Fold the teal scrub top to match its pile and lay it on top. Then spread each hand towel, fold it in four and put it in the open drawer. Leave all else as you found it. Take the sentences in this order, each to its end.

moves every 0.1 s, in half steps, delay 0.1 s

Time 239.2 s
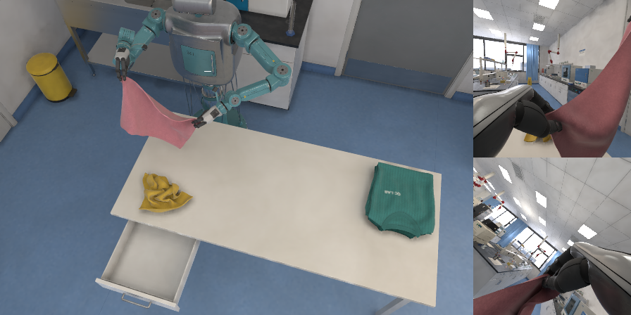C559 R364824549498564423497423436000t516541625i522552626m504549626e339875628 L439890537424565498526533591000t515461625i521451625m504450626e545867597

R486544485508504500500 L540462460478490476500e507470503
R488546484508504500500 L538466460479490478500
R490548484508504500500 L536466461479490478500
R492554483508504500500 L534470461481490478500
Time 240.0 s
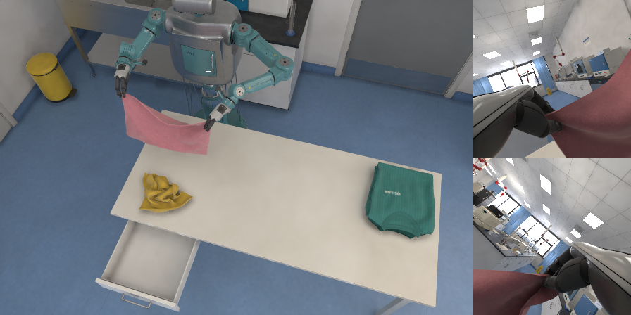C559 R360846543494573431492431428000t517541625i522552626m504549626e339885632 L455877520450580467527550582000t515461625i521451625m504450626e545859597

R501560485508504500500 L524482470481492482500
R501560485506502501500 L520484471484492483500
R501556487506502499500 L516486474484492483500
R501554487506504499500 L515488476484492485500
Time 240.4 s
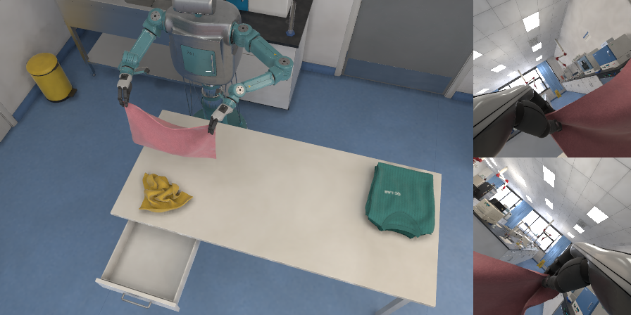C559 R360857540493576435491435425000t517541625i522552626m504549626e340889633 L459874514461581456529556577000t515461625i521451625m504450626e544858596

R505552487 L512490479487494487500
R506550488504502501500 L510492479489494488500
R504544491504502501500 L508494482490494490500
R503526495 L506496490492496494500
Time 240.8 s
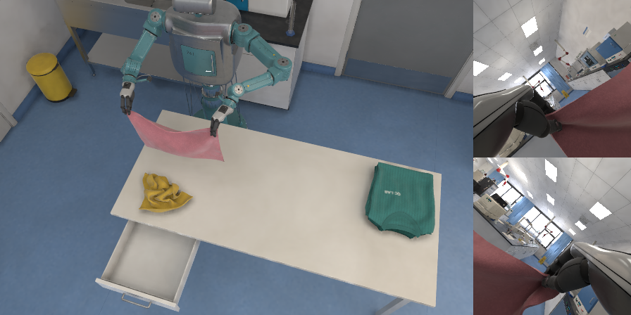C559 R360868538492578438489437423000t517541625i522552626m504549626e342894635 L462872509472580446531560573000t515460625i521451625m504450626e543858595

L501500498
hold
hold
hold
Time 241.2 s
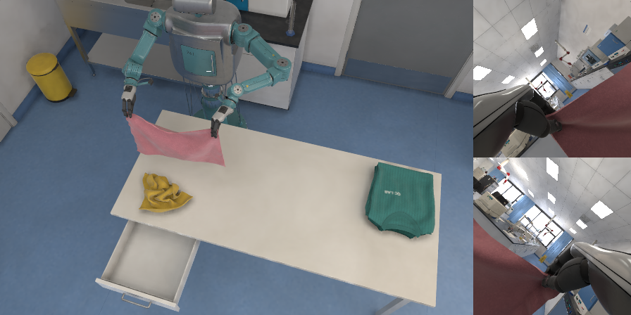C559 R361872537491578439489438422000t517541625i522552626m504549626e343896636 L463871507475578443532562572000t515460625i521451625m504450626e542858594

hold
hold
hold
hold
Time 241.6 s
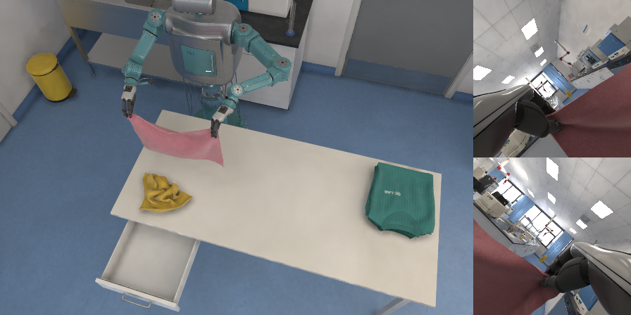C559 R361872537491578439489438422000t517541625i522552626m504549626e343896636 L463872507475578443532562572000t515460625i521451625m504450626e542858594

hold
hold
hold
hold
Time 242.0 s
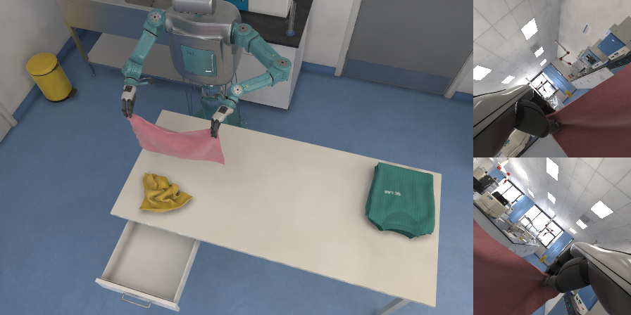C559 R361872537491578439489438422000t517541625i522552626m504549626e343896636 L463872507475578443532562572000t515460625i521451625m504450626e542858594

hold
hold
hold
hold
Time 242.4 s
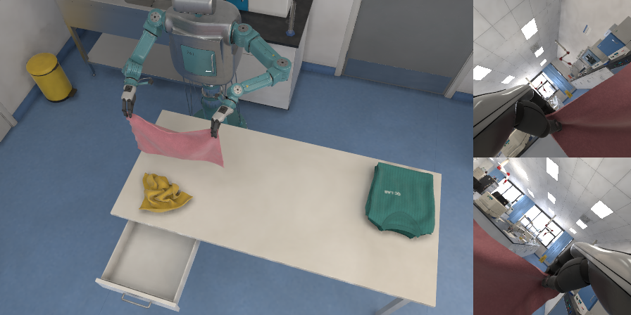C559 R361872537491578439489438422000t517541625i522552626m504549626e343896636 L463872507475578443532562572000t515460625i521451625m504450626e542858594

hold
hold
hold
hold
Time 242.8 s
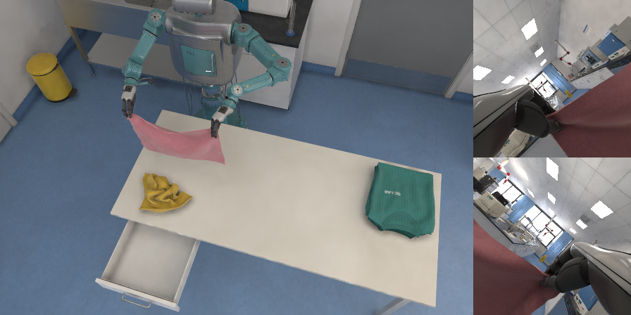C559 R361872537491578439489438422000t517541625i522552626m504549626e343896636 L463872507475578443532562572000t515460625i521451625m504450626e542858594

hold
hold
hold
hold
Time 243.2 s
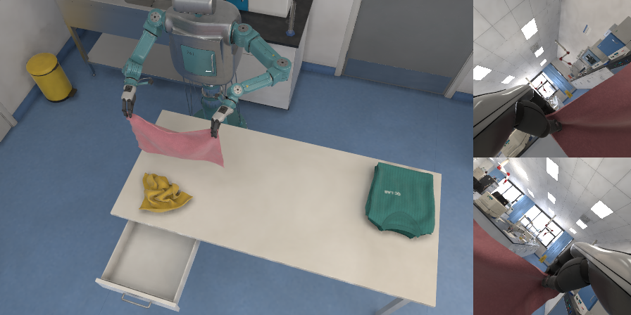C559 R361872537491578439489438422000t517541625i522552626m504549626e343896636 L463872507475578443532562572000t515460625i521451625m504450626e542858594

hold
hold
hold
hold
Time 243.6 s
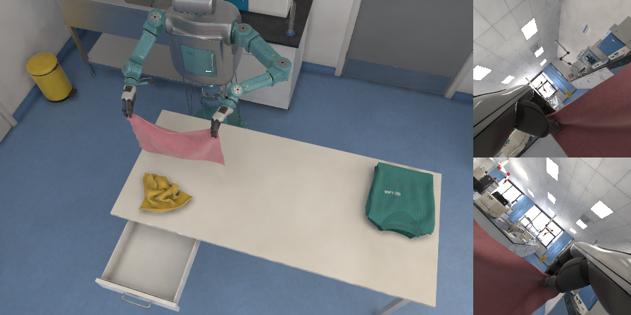C559 R361872537491578439489438422000t517541625i522552626m504549626e343896636 L463872507475578443532562572000t515460625i521451625m504450626e542858594

hold
hold
hold
hold
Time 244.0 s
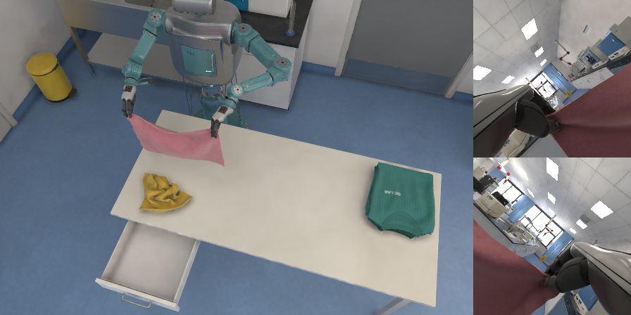C559 R361872537491578439489438422000t517541625i522552626m504549626e343896636 L463872507475578443532562572000t515460625i521451625m504450626e542858594

hold
hold
hold
hold
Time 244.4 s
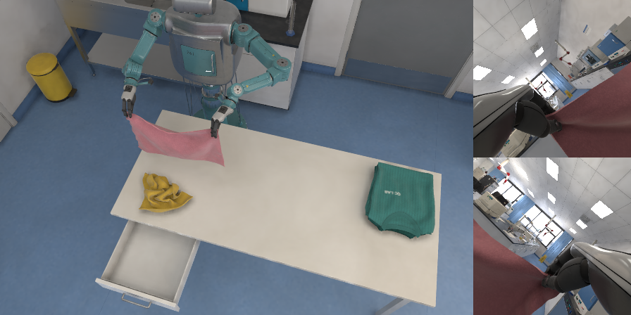C559 R361872537491578439489438422000t517541625i522552626m504549626e343896636 L463872507475578443532562572000t515460625i521451625m504450626e542858594

hold
hold
hold
hold
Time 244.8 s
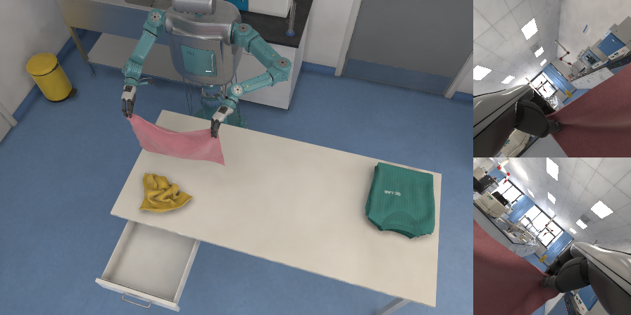C559 R361872537491578439489438422000t517541625i522552626m504549626e343896636 L463872507475578443532562572000t515460625i521451625m504450626e542858594

hold
hold
hold
hold
